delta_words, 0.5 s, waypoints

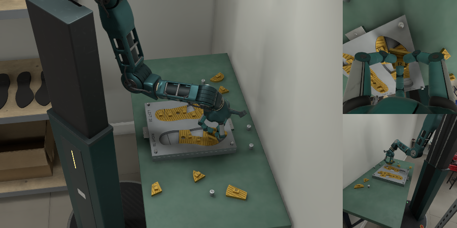R 164 1261 1186, 0 100 -1, -69 -1 -73, 16, tips 0 -17 136, 15 9 136, -12 7 136. Base. Camera 1339, 0 70 71, 100 0 0

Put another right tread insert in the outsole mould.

R left 60 down 13 away 46 tipaway 1 ccw 20 tipleft 1 close 15t500518486i475485476m524486475 B500500500
